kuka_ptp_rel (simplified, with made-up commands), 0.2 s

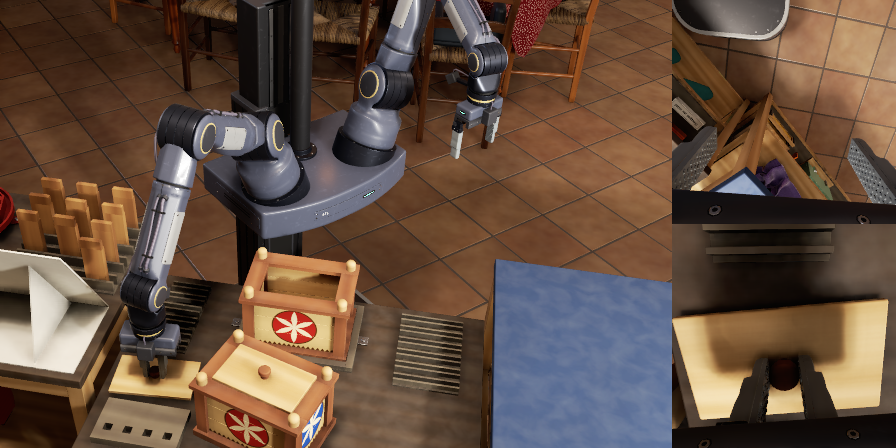R joints 51 42 -16 84 2 37 -18, 292 -620 30, 0 0 -100, 70 71 0, 23. L joints -6 1 -1 120 -22 63 16, 332 239 282, 0 0 -100, 0 100 0, 110. Torso joints 477. Base. Camera 1396 -1118 1350, -59 52 -62, 63 77 4

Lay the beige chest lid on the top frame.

R: PTP_REL {A1 0.05, A2 0.02, A3 0.00, A4 -0.04, A5 0.00, A6 0.06, A7 -0.04}
R: GRIP(0.0)
L: PTP_REL {A1 -0.01, A2 -0.05, A3 0.01, A4 0.04, A5 0.00, A6 0.00, A7 0.01}
